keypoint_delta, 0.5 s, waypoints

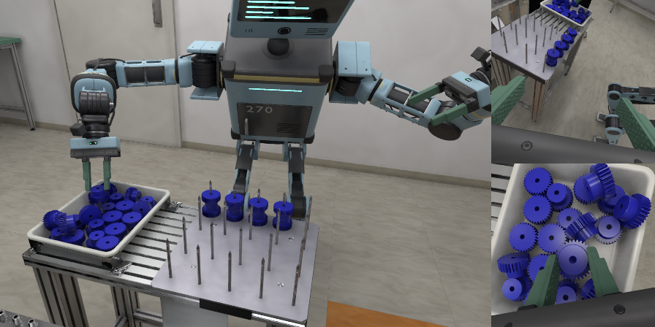R -364 459 777, 8 87 -49, -99 0 -17, 33. L 434 247 812, -87 50 1, -3 -8 100, 110. Base. Camera 555, 1 44 90, 100 -3 0

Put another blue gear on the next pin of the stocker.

R688437487457501491520501505 L500500500
